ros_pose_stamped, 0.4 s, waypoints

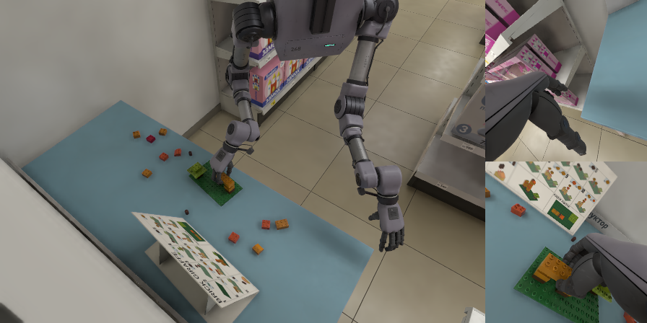R 273 -377 71, 2 -2 -100, 60 -80 3, 26, tips 15 26 124, 22 67 125, 5 66 125, -12 43 56, -28 40 51. L 621 140 103, 0 0 -100, -100 0 0, 96, tips 15 12 123, 26 -105 124, 5 -106 125, -16 -106 122, -40 -102 103. Base. Camera 1016 -359 1121, -61 5 -79, 14 99 -4
right_pose: {position: {x: 0.2726, y: -0.3767, z: 0.0705}, orientation: {x: 0.949, y: 0.314, z: 0.008, w: 0.014}}
right_gripper: {position: 0.0257}
right_thumb: {thumb_x: 0.0148, thumb_y: 0.0257, thumb_z: 0.1241}
right_index: {index_x: 0.0222, index_y: 0.0665, index_z: 0.1254}
right_middle: {middle_x: 0.0050, middle_y: 0.0663, middle_z: 0.1251}
right_ring: {ring_x: -0.0118, ring_y: 0.0434, ring_z: 0.0556}
right_little: {little_x: -0.0278, little_y: 0.0402, little_z: 0.0507}
left_pose: {position: {x: 0.6213, y: 0.1395, z: 0.1030}, orientation: {x: 0.707, y: -0.707, z: 0.000, w: 0.000}}
left_gripper: {position: 0.0960}
left_thumb: {thumb_x: 0.0150, thumb_y: 0.0120, thumb_z: 0.1231}
left_index: {index_x: 0.0259, index_y: -0.1054, index_z: 0.1244}
left_middle: {middle_x: 0.0050, middle_y: -0.1062, middle_z: 0.1253}
left_ring: {ring_x: -0.0161, ring_y: -0.1063, ring_z: 0.1217}
left_little: {little_x: -0.0397, little_y: -0.1020, little_z: 0.1032}
base: {forward: 0.0000, left: 0.0000, turn_left: 0.000}

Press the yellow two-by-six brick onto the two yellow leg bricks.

right_pose: {position: {x: 0.2722, y: -0.3776, z: 0.0638}, orientation: {x: 0.948, y: 0.318, z: 0.007, w: 0.013}}
right_gripper: {position: 0.0107}
right_thumb: {thumb_x: 0.0179, thumb_y: 0.0528, thumb_z: 0.1150}
right_index: {index_x: 0.0212, index_y: 0.0524, index_z: 0.1212}
right_middle: {middle_x: 0.0050, middle_y: 0.0524, middle_z: 0.1192}
right_ring: {ring_x: -0.0116, ring_y: 0.0435, ring_z: 0.0556}
right_little: {little_x: -0.0275, little_y: 0.0400, little_z: 0.0511}
left_pose: {position: {x: 0.6214, y: 0.1396, z: 0.1030}, orientation: {x: 0.707, y: -0.707, z: 0.000, w: 0.000}}
